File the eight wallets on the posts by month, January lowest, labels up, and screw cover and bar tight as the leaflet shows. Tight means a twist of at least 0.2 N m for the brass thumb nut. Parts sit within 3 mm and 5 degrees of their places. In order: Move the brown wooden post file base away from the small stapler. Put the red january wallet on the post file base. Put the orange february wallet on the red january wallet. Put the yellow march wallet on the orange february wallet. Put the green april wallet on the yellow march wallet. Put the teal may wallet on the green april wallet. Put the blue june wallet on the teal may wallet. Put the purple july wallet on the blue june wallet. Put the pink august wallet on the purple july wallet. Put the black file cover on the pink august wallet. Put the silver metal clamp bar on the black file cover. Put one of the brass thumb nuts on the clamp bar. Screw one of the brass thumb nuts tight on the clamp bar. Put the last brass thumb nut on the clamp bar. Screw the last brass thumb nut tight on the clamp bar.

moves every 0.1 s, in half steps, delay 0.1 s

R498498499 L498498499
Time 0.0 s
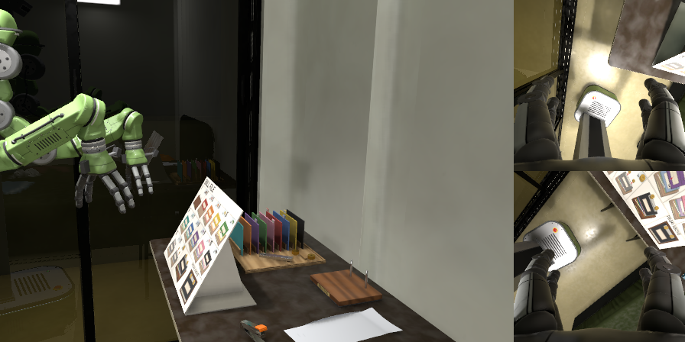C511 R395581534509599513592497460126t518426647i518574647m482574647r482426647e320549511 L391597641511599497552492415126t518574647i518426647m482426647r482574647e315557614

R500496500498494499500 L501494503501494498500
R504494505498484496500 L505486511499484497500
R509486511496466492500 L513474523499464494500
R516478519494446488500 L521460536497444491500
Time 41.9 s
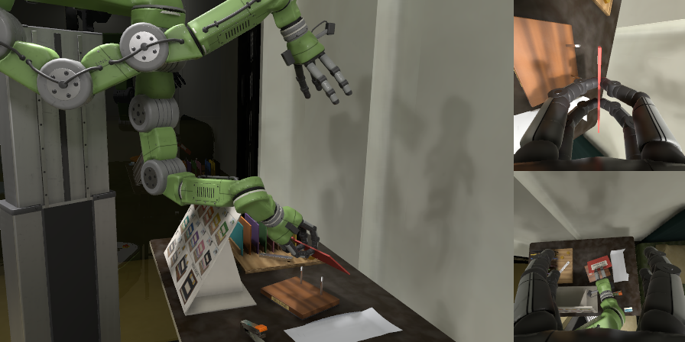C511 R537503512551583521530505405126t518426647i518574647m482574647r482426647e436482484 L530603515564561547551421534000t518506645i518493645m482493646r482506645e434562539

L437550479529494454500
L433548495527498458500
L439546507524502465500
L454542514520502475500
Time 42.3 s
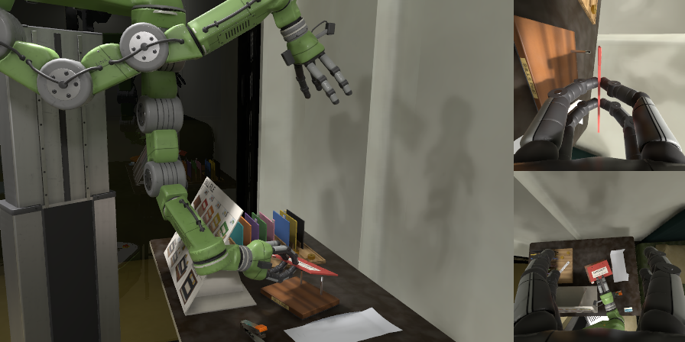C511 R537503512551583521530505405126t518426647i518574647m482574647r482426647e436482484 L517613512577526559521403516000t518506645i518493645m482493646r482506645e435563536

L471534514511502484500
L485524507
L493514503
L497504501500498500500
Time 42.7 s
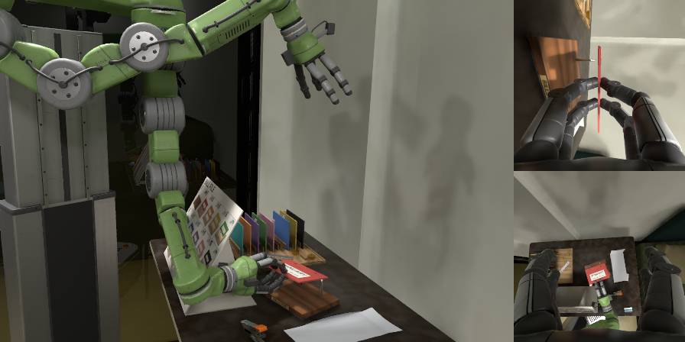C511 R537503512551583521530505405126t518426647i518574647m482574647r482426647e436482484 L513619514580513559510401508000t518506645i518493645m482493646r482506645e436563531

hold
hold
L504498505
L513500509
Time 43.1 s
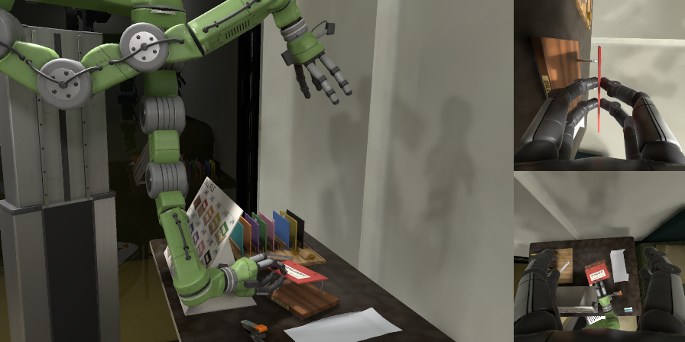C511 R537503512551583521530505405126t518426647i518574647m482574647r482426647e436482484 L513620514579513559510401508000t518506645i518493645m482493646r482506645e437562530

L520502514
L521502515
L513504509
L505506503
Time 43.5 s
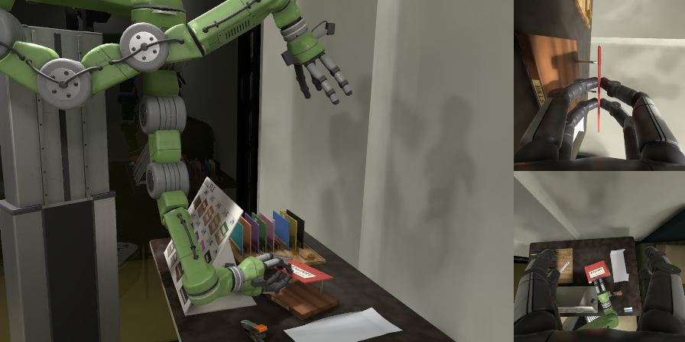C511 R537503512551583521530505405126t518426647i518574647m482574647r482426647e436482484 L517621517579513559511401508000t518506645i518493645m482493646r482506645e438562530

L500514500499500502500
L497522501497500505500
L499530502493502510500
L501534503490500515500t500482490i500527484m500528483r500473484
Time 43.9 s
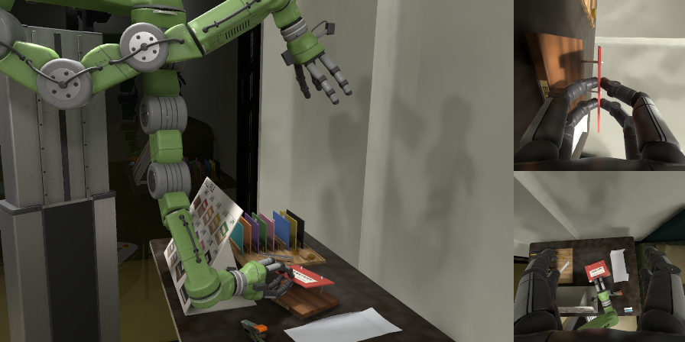C511 R537503512551583521530505405126t518426647i518574647m482574647r482426647e436482484 L518625517579516559513401510000t518506645i518493645m482493646r482506645e439562529

L499526502489500512500t500494497i500510496m500510496r500490496
L498514499493500507500t500501500i500499500m500499500r500501500
L499506502t500501500i500499500m500499500
L499502502499500502500t500501500i500498500m500499500r500501500
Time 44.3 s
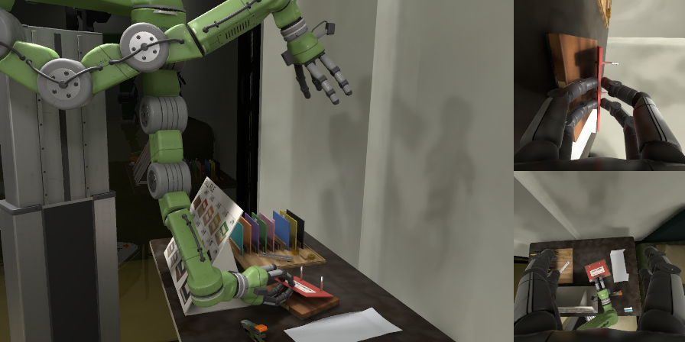C511 R537503512551583521530505405126t518426647i518574647m482574647r482426647e436482484 L518630517577525558520403515001t518508646i518491646m482491647r482508646e439562529

L497500501t500502499m500499499r500502499
Lt500502499i500497499m500497499r500503499
Lt500502499i500496499
Lt500501500i500495500m500496500
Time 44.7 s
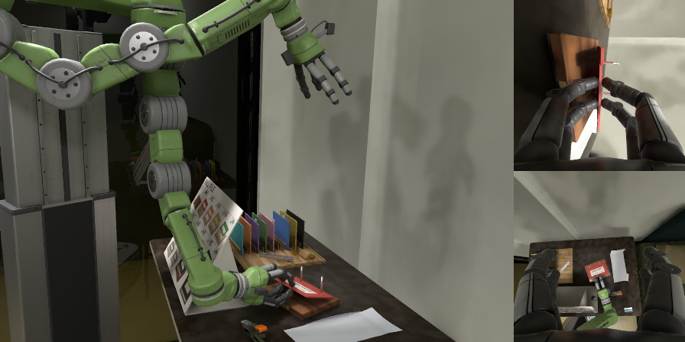C511 R537503512551583521530505405126t518426647i518574647m482574647r482426647e436482484 L518630517577526558521403516003t518510645i518491645m482491645r482510645e439562529

L497500501499500502500i500494501m500496501
L497500501497500505500i500494502m500496501
L499500502492498512500i500494502m500495501
L501502503482496522500i500494502m500496501
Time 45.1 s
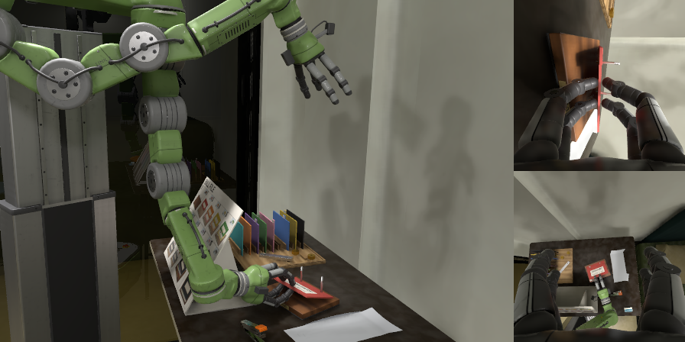C511 R537503512551583521530505405126t518426647i518574647m482574647r482426647e436482484 L518630517576530557524405518005t518511646i518490644m482490645r482511645e438562530

L502502504474494531500i500494502m500496502
L499502504471492536500i500494502m500496502
L496502499471494536500
L485498490476496532500i500495502r500499500
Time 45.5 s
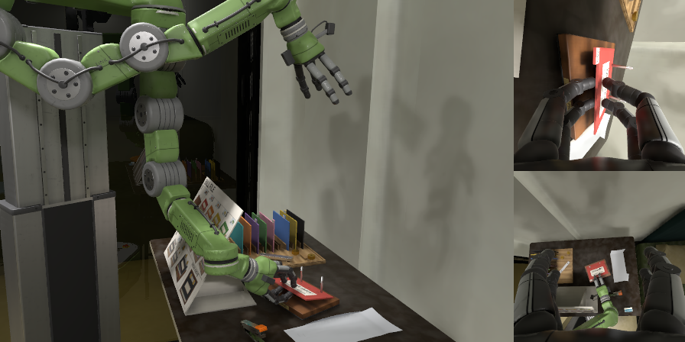C511 R537503512551583521530505405126t518426647i518574647m482574647r482426647e436482484 L518632518563557553543418536008t518511646i518488645m482487646r482512645e434563537

L476490481480498525500
L479472478482500519500i500502500m500501500
L490454483485502519500i500504499r500501500
L516432491486506517500t500501500r500502501
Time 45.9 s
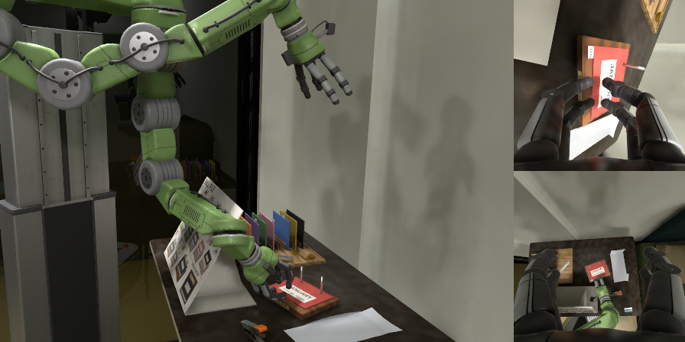C511 R537503512551583521530505405126t518426647i518574647m482574647r482426647e436482484 L514629514551574543557433548011t518511646i518485647m482486647r482511645e431562541

L542414502489510516500t500502501i500502500
L555414523489514516500r500502501
L553426546489518519500i500500501
L535442580486520527500i500499500
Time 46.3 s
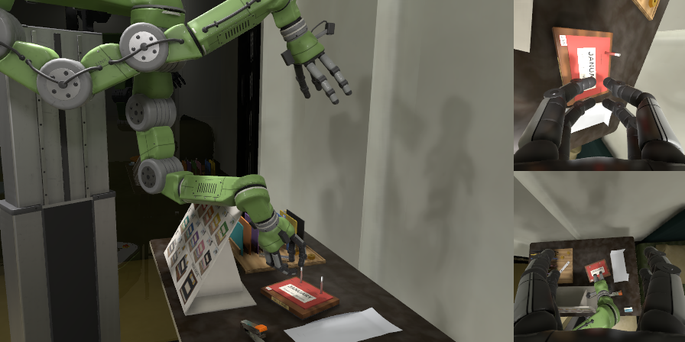C511 R537503512551583521530505405126t518426647i518574647m482574647r482426647e436482484 L523612516544584531569447548010t518513646i518487647m482487647r482513646e432561540

L517454606483522532500e512498496
L501464622481522535500e526498498
L492472628482520536500i500501500m500501500e545494502
L480480625486516531500t500499500r500499500
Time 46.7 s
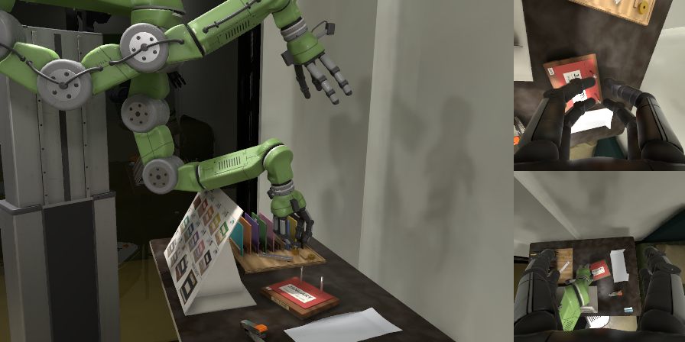C511 R537503512551583521530505405126t518426647i518574647m482574647r482426647e436482484 L526603539525596512586472542011t518513647i518486646m482487647r482513646e434560540

L465488622490512525500
L448496617495508518500
L434500614499504512500
L427504613500502510500
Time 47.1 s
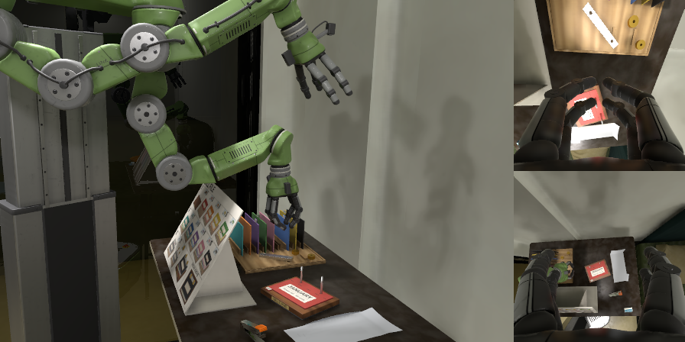C511 R538503512551583521530505405126t518426647i518574647m482574647r482426647e436482484 L518602564511599502593489536009t518512646i518488647m482488647r482512646e439559542

L427506610500502510500
L427506613500502510500
L430506612500502510500
L431508611500502510500
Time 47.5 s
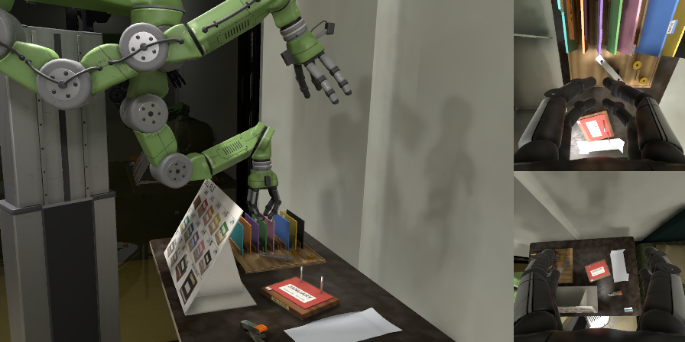C511 R537503512551583521530505405126t518426647i518574647m482574647r482426647e436482484 L503602588506600501594495534009t518512646i518488647m482488647r482512646e438558544

L435510601502502508500
L445518581500502507500
L460524558
L476524532502500504500
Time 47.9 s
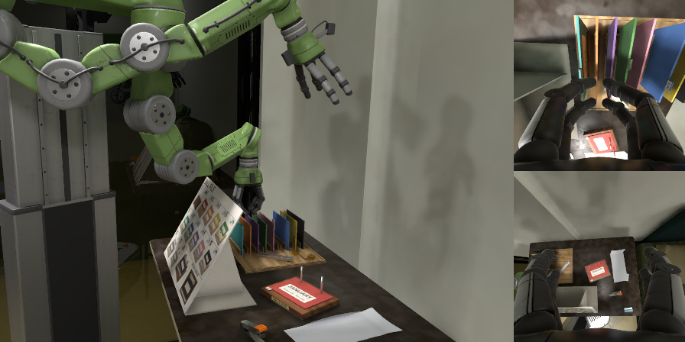C511 R537503512551583521530505405126t518426647i518574647m482574647r482426647e436482484 L491605608501600499595499533009t518512646i518488647m482488647r482512646e440556550

L489520512
L496512502
hold
hold
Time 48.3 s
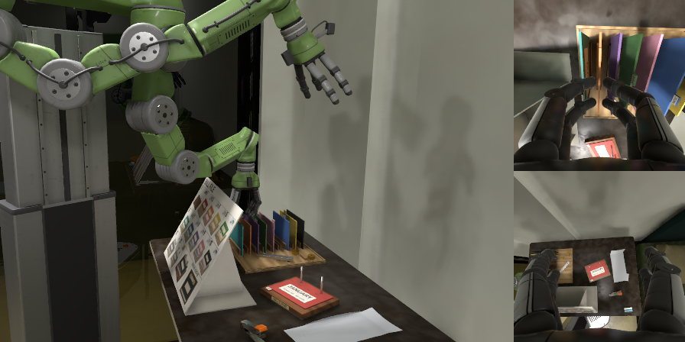C511 R537503512551583521530505405126t518426647i518574647m482574647r482426647e436482484 L489609610500600500595500533009t518512646i518488647m482488647r482512646e441557551

hold
hold
L496498502
L495498504
L497498505500502500500
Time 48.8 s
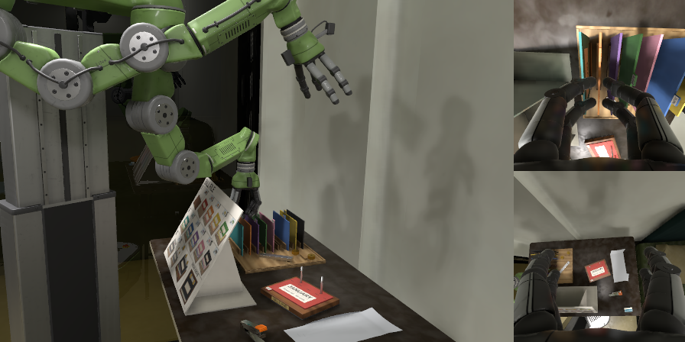C511 R537503512551583521530505405126t518426647i518574647m482574647r482426647e436482484 L489609611500600500595500533009t518512646i518488647m482488647r482512646e441557551

L497498505
hold
L496498502
hold
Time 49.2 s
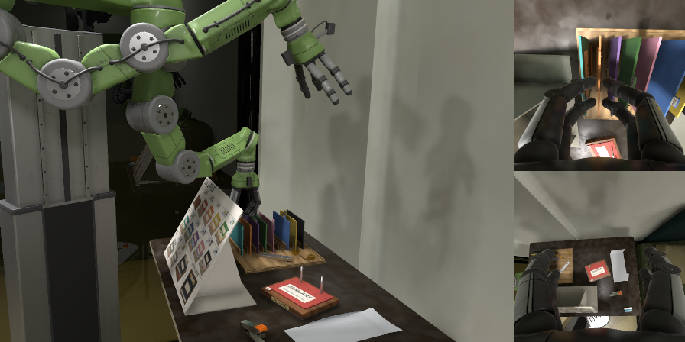C511 R537503512551583521530505405126t518426647i518574647m482574647r482426647e436482484 L489609612500600500595500532009t518512646i518488647m482488647r482512646e441557552

hold
hold
L498506496
L499514494
L500520493
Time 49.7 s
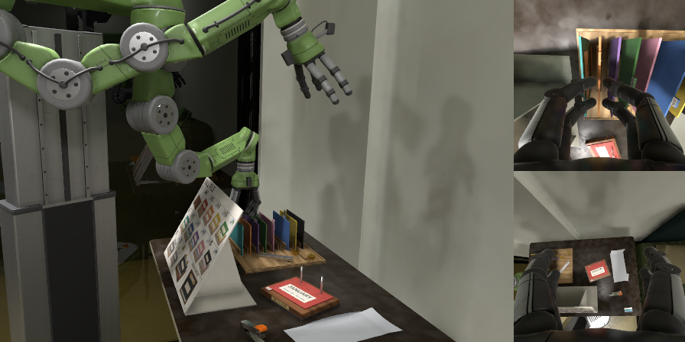C511 R537503512551583521530505405126t518426647i518574647m482574647r482426647e436482484 L489609611500600500595500532009t518512646i518488647m482488647r482512646e441557552

L497524493
L496522495
L498514499t500498500i500503500m500503500r500498500
L498508499t500495500i500505500m500505500r500496500
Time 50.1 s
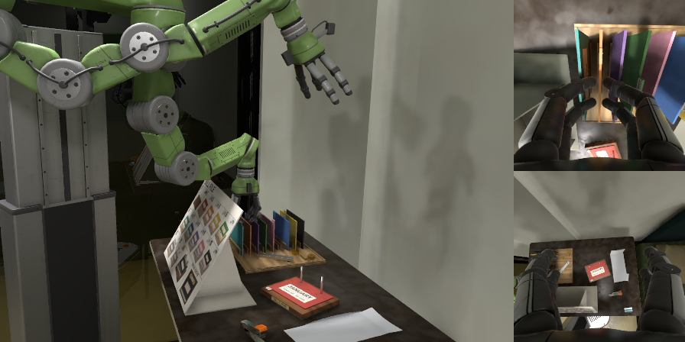C511 R537503512551583521530505405126t518426647i518574647m482574647r482426647e436482484 L489614610500600500595500532009t518512646i518488647m482488647r482512646e440558551

L498504499i500505500m500505500r500496500
Lt500495500i500505500m500505500r500496500
Lt500501500i500501500m500501500r500496500
Lt500494497i500509496m500509496r500492497
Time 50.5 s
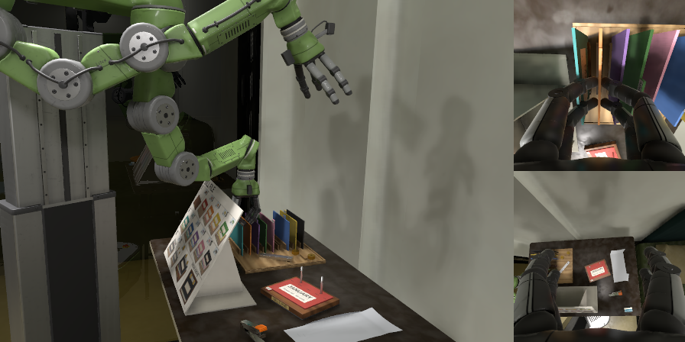C511 R537503512551583521530505405126t518426647i518574647m482574647r482426647e436482484 L489615610500600500595500532001t518508647i518491647m482492647r482509647e441558551

Lt500484491i500523487m500523487r500479488
L496500499t500475485i500534477m500534477r500468478
L497492498t500475484i500535475m500536475r500466476
L500482493t500476485i500535476m500535476r500467477
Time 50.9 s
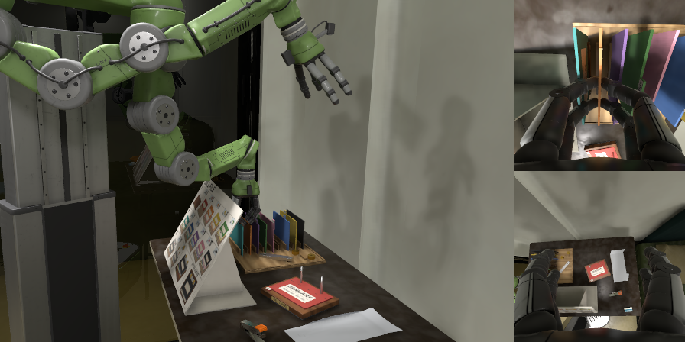C511 R537503512551583521530505405126t518426647i518574647m482574647r482426647e436482484 L489616610500600500595500532000t518507646i518493646m482493646r482507646e440558551

L505470479r500467478
L510462461
L518460435
L527462412
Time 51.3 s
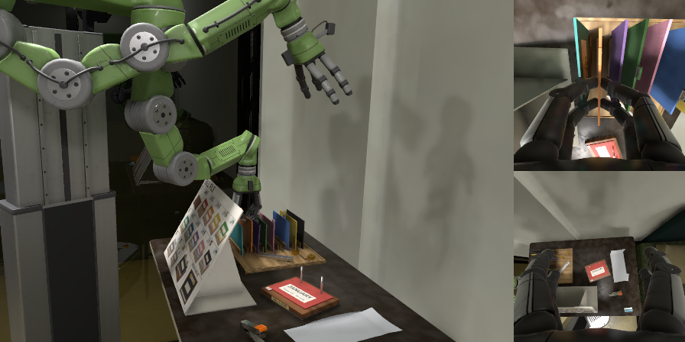C511 R537503512551583521530505405126t518426647i518574647m482574647r482426647e436482484 L491610606500600500595500532000t518506645i518493646m482494646r482507645e439557548

L534468395
L539472386499498497500
L547476386502498494500
L554478386502498489500
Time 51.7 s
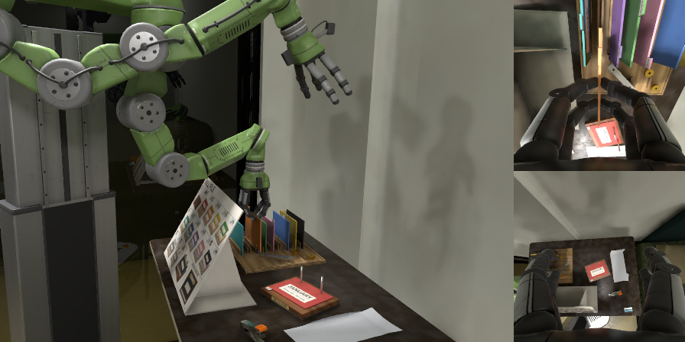C511 R537503512551583521530505405126t518426647i518574647m482574647r482426647e436482484 L498603584500600501595499532000t518506645i518493646m482494646r482507645e435557542

L563480390503498485500
L569480397505496479500
L571482396505496475500
L571484396508494471500
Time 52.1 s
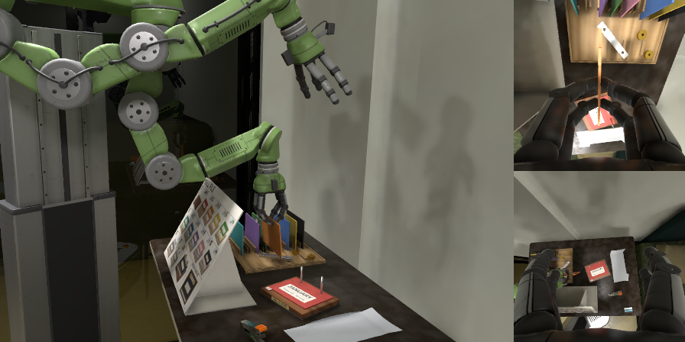C511 R537503512551583521530505405126t518426647i518574647m482574647r482426647e436482484 L512599561510599506593488534000t518506645i518493646m482494646r482507645e433558540

L566488397510492468500
L557494399513488463500
L546502401517484458500
L536508401519482455500
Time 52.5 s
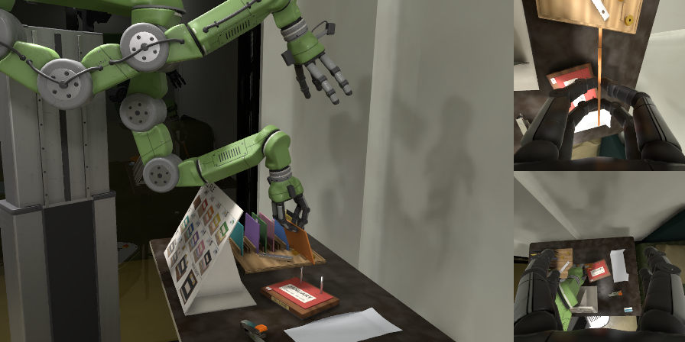C511 R537503512551583521530505405126t518426647i518574647m482574647r482426647e436482484 L528597537534592518584462538000t518506645i518493646m482494646r482507645e433560540

L522516408523482453500
L506524414526484452500
L485534427526486452500
L468540441527488453500
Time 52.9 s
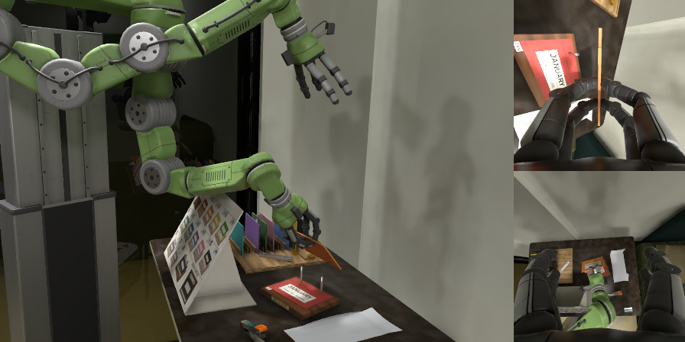C511 R537503512551583521530505405126t518426647i518574647m482574647r482426647e436482484 L532600521555575537564434538000t518506645i518493646m482494646r482507645e433561539

L453544456529490454500
L446546465529494454500
L445548477529498457500
L450548488526500462500
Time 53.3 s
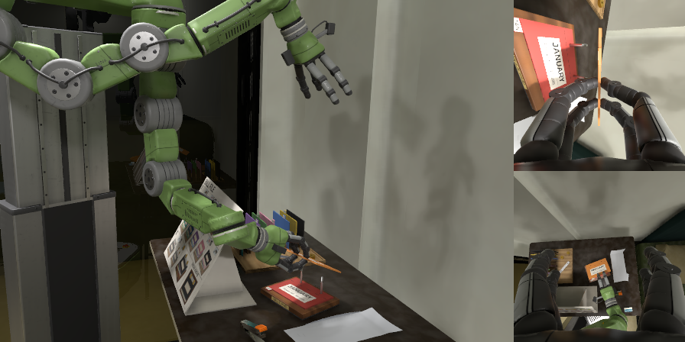C511 R537503512551583521530505405126t518426647i518574647m482574647r482426647e436482484 L524608511572542555534409525000t518506645i518493646m482494646r482507645e435562536

L462544496520502470500
L474538502514502480500
L486528503507502490500
L493518503
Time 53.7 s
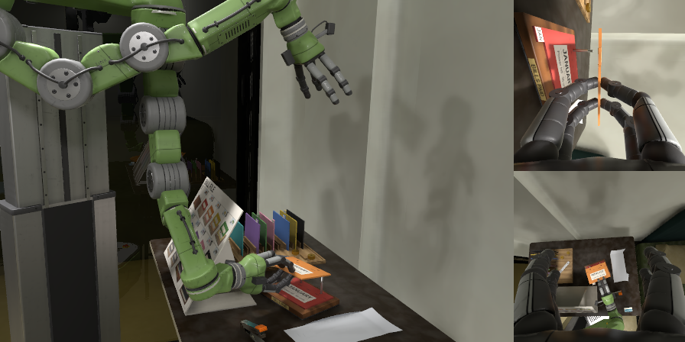C511 R537503512551583521530505405126t518426647i518574647m482574647r482426647e436482484 L517617510579515559512401509000t518506645i518493646m482494646r482507645e438562528

hold
hold
hold
hold
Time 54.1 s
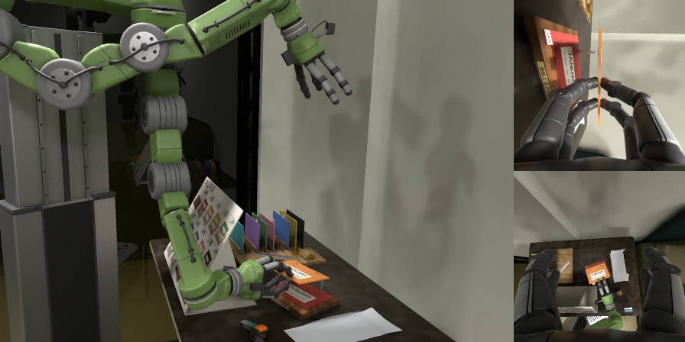C511 R537503512551583521530505405126t518426647i518574647m482574647r482426647e436482484 L516620510580514559511401508000t518506645i518493646m482494646r482507645e439562526

L504500505
L510502510
L515502513
L517502514
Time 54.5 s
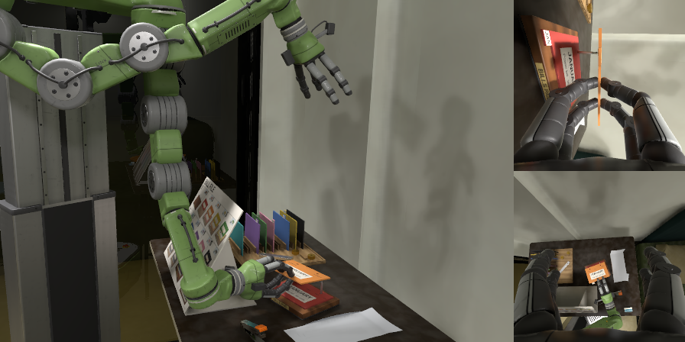C511 R537503512551583521530505405126t518426647i518574647m482574647r482426647e436482484 L517620511579514559511401508000t518506645i518493646m482494646r482507645e440562526

L512504511
L504508505
L500514500499498502500
L498520499497498505500
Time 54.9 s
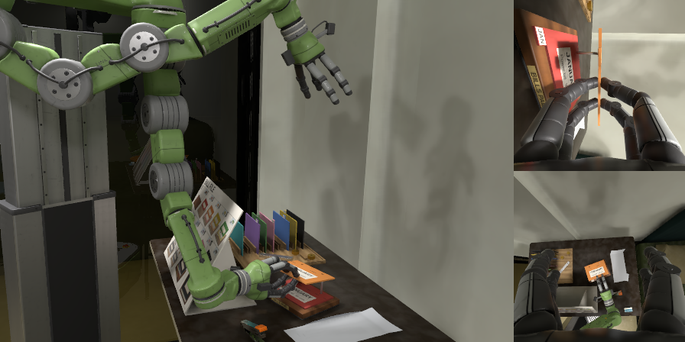C511 R537503512551583521530505405126t518426647i518574647m482574647r482426647e436482484 L520622513579514559511401508000t518506645i518493646m482494646r482507645e441561525

L500526500493500510500
L499530502491502513500t500482490i500527483m500528483r500474484
L499522502490500510500t500494498i500510496m500510496r500490496
L499512502494500508500t500501500i500499500m500499500r500501500
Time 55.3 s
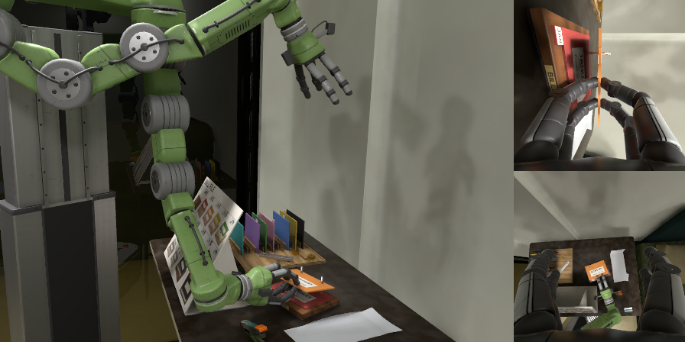C511 R537503512551583521530505405126t518426647i518574647m482574647r482426647e436482484 L521628513578521559517402512000t518506645i518493646m482494646r482507645e442561524

L499504502497500505500t500501500i500499500m500499500r500501500
L499502502t500502500i500499500m500499500r500501500
Li500499500m500498500r500502500
Lt500503499i500498499m500498499r500502499
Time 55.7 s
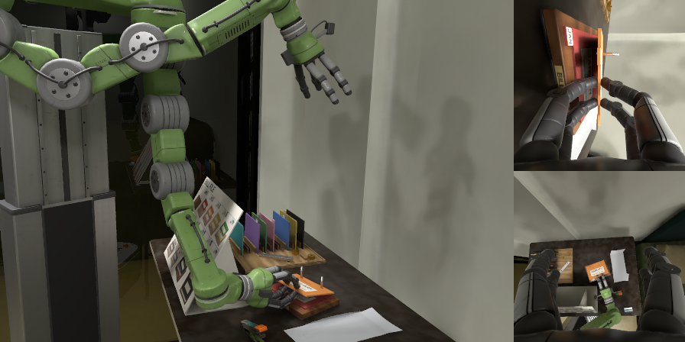C511 R537503512551583521530505405126t518426647i518574647m482574647r482426647e436482484 L521630514577526558521403515002t518509646i518491646m482491647r482509646e442561525

Li500498499m500498499r500502499
Lt500501500r500501500
L497498501499500502500
L497498501497500505500t500499500
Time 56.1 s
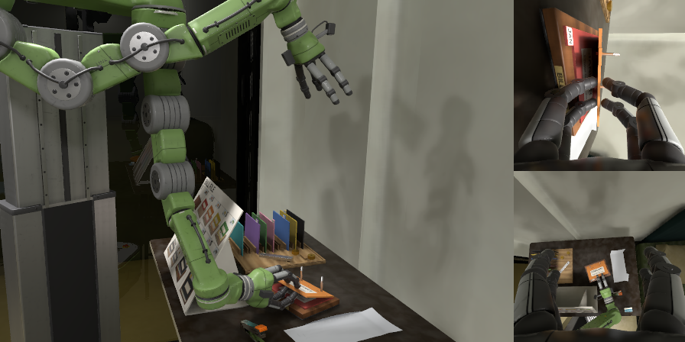C511 R538503512551583521530505405126t518426647i518574647m482574647r482426647e436482484 L521630514577526558521403515006t518511645i518489645m482489646r482511645e442561525

L499498502492500512500
L501500503484498520500
L502500504475498529500
L501500503471498536500
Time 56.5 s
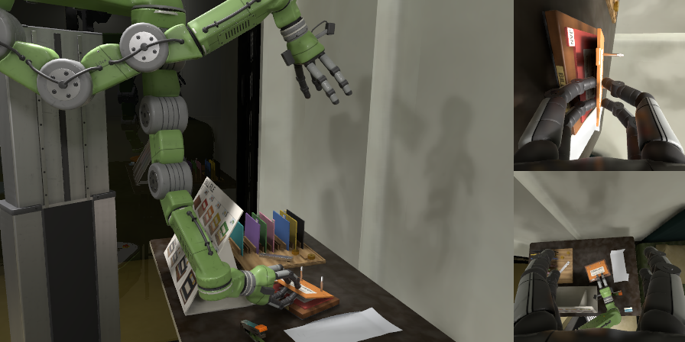C511 R537503512551583521530505405126t518426647i518574647m482574647r482426647e436482484 L521631514574537557530407522006t518510645i518489646m482489646r482511646e439562530

L496500499472498537500
L487498491477498530500
L480492484480500525500
L478476480482500522500
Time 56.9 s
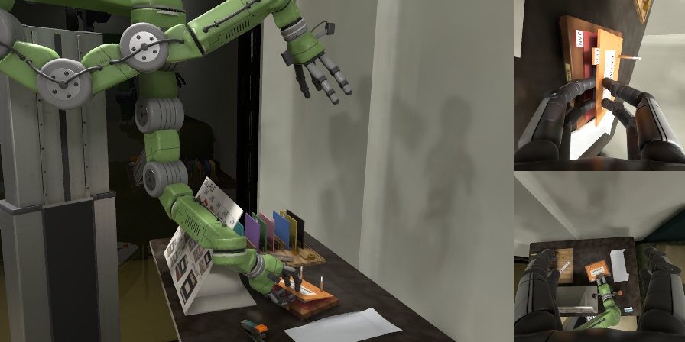C511 R537503512551583521530505405126t518426647i518574647m482574647r482426647e436482484 L520632513560564548551423540006t518510645i518489646m482489646r482511646e435563537

L484458484485502519500m500499500
L504436498486504517500t500502501i500499501m500498501r500501501
L528420512489506516500i500498501r500502501
L547418534490508518500t500503501
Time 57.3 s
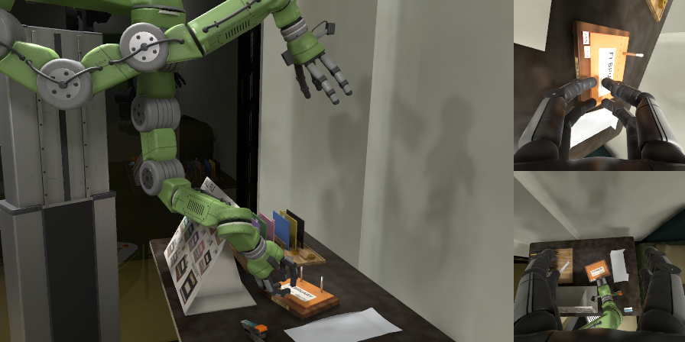C511 R537503512551583521530505405126t518426647i518574647m482574647r482426647e436482484 L518624510550578538562437547006t518511645i518488646m482488646r482511646e432562540

L552426558489512519500
L544442584487516525500
L534456603485518529500
L526466617483518532500
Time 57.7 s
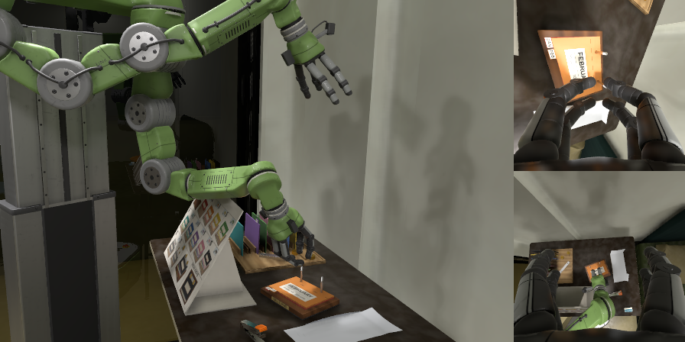C511 R537503512551583521530505405126t518426647i518574647m482574647r482426647e436482484 L528609522540588525575453546011t518513646i518487646m482487647r482513647e434561539

L522470624483518535500e564494503
L516476625486518531500e573492514
L510484626489514526500m500501500e571486524
L502492628494510520500t500496499i500505498m500506498r500494498e557486530
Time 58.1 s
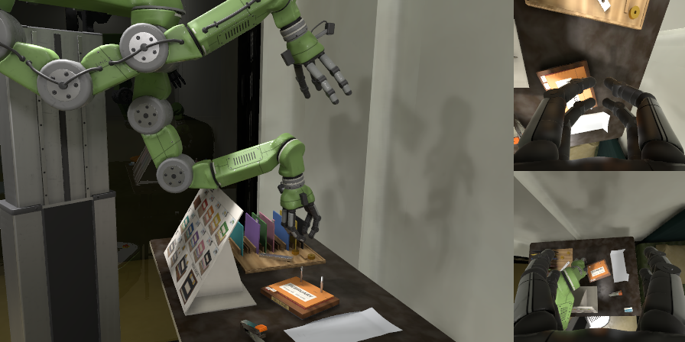C511 R537503512551583521530505405126t518426647i518574647m482574647r482426647e436482484 L532603547520598508589478540011t518513646i518487646m482487647r482513647e444559540

L495496628498506513500t500499500i500501500m500501500r500499500
L489500626499504509500t500497499i500504499m500504499r500496499
L486500626500502507500t500501501i500499501m500498501r500502501
L486502626500502507500i500499501
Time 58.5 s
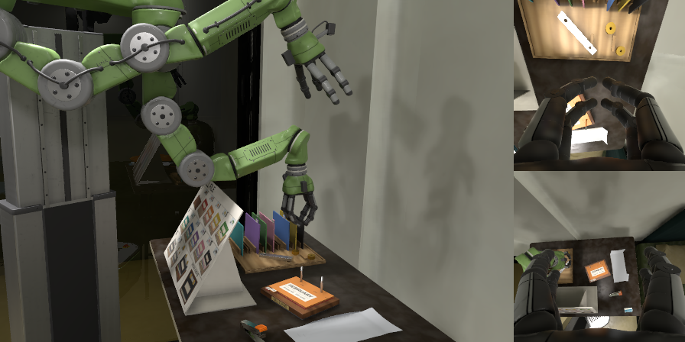C511 R538503512551583521530505405126t518426647i518574647m482574647r482426647e436482484 L532602574510600502593490535006t518511646i518489646m482490646r482510646e454557548

L487502625501502506500i500498501
L489502626501502506500
L487502625502502508500m500499500
L487504622500502507500
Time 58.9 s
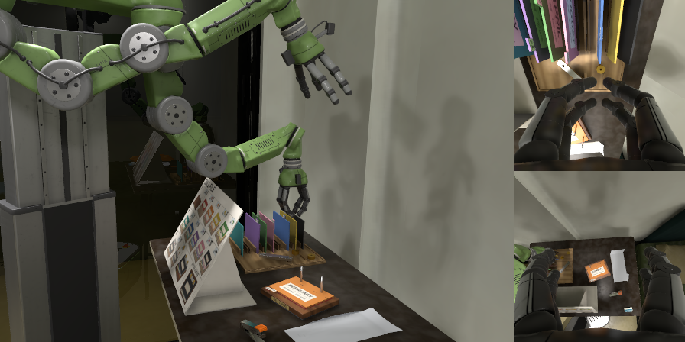C511 R537503512551583521530505405126t518426647i518574647m482574647r482426647e436482484 L530603601505600501594495534008t518512647i518488647m482489647r482512647e462552559

L488508613501502506500
L490516588502502504500
L493522560
L494520530502500501500
